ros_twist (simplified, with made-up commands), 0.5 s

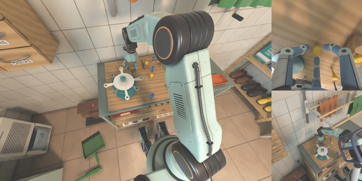R 550 97 74, 0 0 -100, -15 -99 0, 44, tips 0 -30 146, 26 15 147, -26 15 147. Base. Camera 53 194 596, 48 -12 -87, -25 -97 0

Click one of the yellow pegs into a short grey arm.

twist: {linear: {x: 0.000, y: 0.000, z: 0.000}, angular: {x: 0.00, y: 0.00, z: 0.00}}
gripper: {position: 0.031}
thumb: {thumb_x: 0.000, thumb_y: 0.014, thumb_z: 0.000}
index: {index_x: -0.013, index_y: -0.009, index_z: 0.000}
middle: {middle_x: 0.013, middle_y: -0.008, middle_z: 0.000}
cmd_vel: {linear: {x: 0.000, y: 0.000}, angular: {z: 0.000}}
